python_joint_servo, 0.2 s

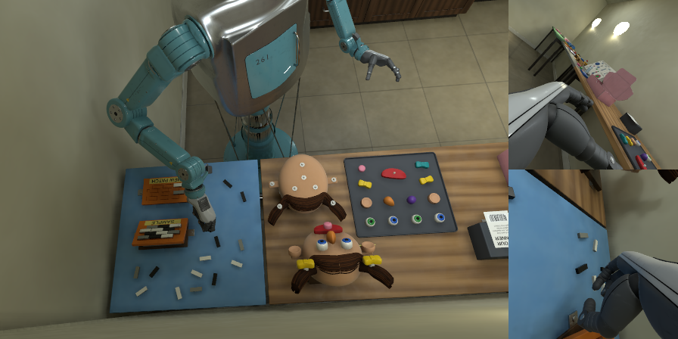R joints -32 42 10 119 4 -56 18, 306 -483 55, -3 -46 -89, 100 -2 -3, 9, tips 17 30 106, 18 64 108, 7 44 74. L joints -36 41 -7 83 38 47 93, 302 410 79, 77 -63 0, -63 -77 2, 96, tips 15 12 123, 21 -106 124, 4 -106 125. Torso joints 437. Base. Camera 648 -445 1114, -33 20 -92, 63 77 -6
right.servo_j([-0.553, 0.741, 0.168, 2.075, 0.068, -0.982, 0.306])
right.gripper.move(0.009)
right.move_thumb(0.017, 0.030, 0.106)
right.move_index(0.018, 0.064, 0.108)
right.move_middle(0.007, 0.044, 0.074)
left.servo_j([-0.625, 0.711, -0.116, 1.443, 0.668, 0.828, 1.615])
left.gripper.move(0.096)
left.move_thumb(0.015, 0.012, 0.123)
left.move_index(0.021, -0.106, 0.124)
left.move_middle(0.004, -0.106, 0.125)
torso.move(0.437)
base.move(0.000, 0.000, 0.000)

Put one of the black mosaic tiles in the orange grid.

right.servo_j([-0.493, 0.831, 0.135, 1.997, 0.178, -0.888, 0.243])
right.move_thumb(0.018, 0.029, 0.106)
